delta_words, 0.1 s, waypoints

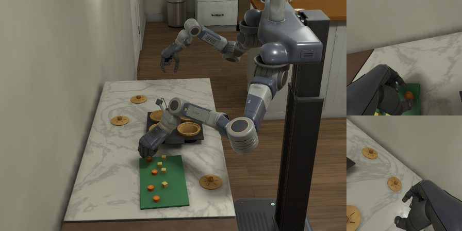R -45 868 1984, 0 100 0, -100 0 0, 21, tips 15 21 125, 16 72 125, 6 43 74, -10 40 66, -21 39 60. L -130 976 1420, -12 97 19, 85 0 53, 15, tips 15 -26 124, 15 -67 125, 7 -44 74, -10 -40 66, -21 -39 60. Base. Camera 1021, -2 49 87, 100 3 0

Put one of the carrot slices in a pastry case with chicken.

R right 0 tipaway 0 close 1t500500500i500500500m500500500r500500500l500500501 L down 5 near 1 open 4t500504500i500496500m500500500r500500500l499499499 B500500500
